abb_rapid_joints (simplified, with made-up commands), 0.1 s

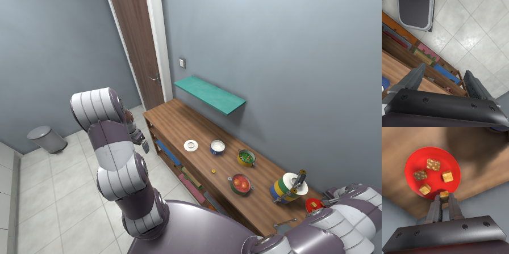R joints 49 76 4 53 2 36 -2, 442 -629 58, 13 -13 -98, 75 66 1, 19. L joints 43 17 13 110 0 40 -43, 323 431 268, 0 0 -100, 0 100 0, 94. Torso joints 784. Base. Camera 20 23 862, 66 22 -71, 31 -95 0
T_ROB_R: MoveAbsJ [49.5,76.3,3.7,52.8,1.5,36.1,-1.8], v10, fine, tool0;
T_ROB_R: g_MoveTo 19.3;
T_ROB_L: MoveAbsJ [43.0,17.5,13.0,110.0,-0.1,39.6,-42.9], v10, fine, tool0;
T_ROB_L: g_MoveTo 94.0;
Set_torso [784.0];
Set_base [0.0,0.0,0.0];

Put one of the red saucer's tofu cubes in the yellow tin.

T_ROB_R: MoveAbsJ [48.0,66.3,5.5,60.7,6.1,34.6,-3.0], v400, fine, tool0;
T_ROB_R: g_MoveTo 18.5;
Set_base [0.1,-0.1,0.0];
